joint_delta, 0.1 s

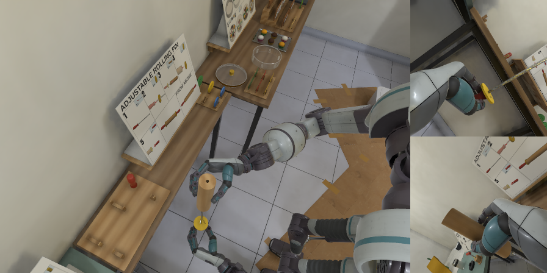R joints 42 32 -52 128 3 -23 121, 533 153 1022, 1 100 0, 100 -1 0, 43, tips 21 25 153, 30 88 154, 5 89 154. L joints 7 30 -28 91 39 30 74, 528 159 646, 57 -82 2, -82 -57 1, 18, tips 22 -38 153, 29 -74 155, 6 -77 155. Torso joints 470. Base. Camera 447 449 1804, 19 -52 -83, -91 -42 6

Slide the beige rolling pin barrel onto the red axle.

R495502501497499508499485t502526494i500483496m500490497 L500500500501500500500485t503474491i500517494m500508497 B500500500
